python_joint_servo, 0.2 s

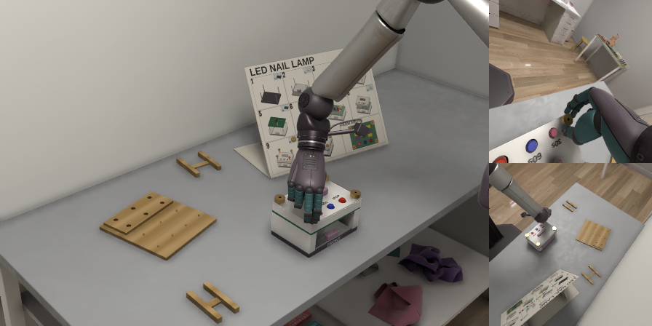R joints -9 63 12 85 30 52 -135, 456 230 110, 0 0 -100, -62 78 0, 18, tips 14 30 124, 24 63 125, 7 63 125, -10 40 63, -21 39 57. Torso joints 814. Base. Camera -276 1161 891, 62 -61 -49, -69 -73 3
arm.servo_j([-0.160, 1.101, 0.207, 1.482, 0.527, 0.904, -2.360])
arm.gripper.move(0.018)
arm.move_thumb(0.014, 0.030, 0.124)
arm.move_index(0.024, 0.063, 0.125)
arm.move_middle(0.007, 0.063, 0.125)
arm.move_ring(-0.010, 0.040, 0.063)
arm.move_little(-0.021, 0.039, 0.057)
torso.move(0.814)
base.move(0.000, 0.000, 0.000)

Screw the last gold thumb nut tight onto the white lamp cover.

arm.servo_j([-0.011, 1.037, 0.333, 1.737, 0.877, 0.471, -2.272])
arm.gripper.move(0.003)
arm.move_thumb(0.016, 0.041, 0.121)
arm.move_index(0.023, 0.057, 0.124)
arm.move_middle(0.006, 0.059, 0.123)
arm.move_ring(-0.010, 0.040, 0.061)
arm.move_little(-0.021, 0.040, 0.055)
